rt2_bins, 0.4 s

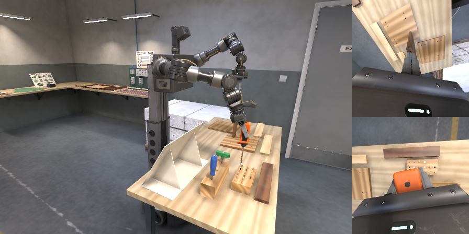R 676 -389 260, 43 8 -90, 18 -98 0, 42. L 523 109 413, 1 0 -100, -82 57 -1, 0. Base. Camera 791 -1372 636, -45 84 -30, 88 47 1

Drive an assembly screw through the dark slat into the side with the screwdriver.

0 129 129 139 128 128 128 181 128 128 128 128 128 128 243 128 128 128
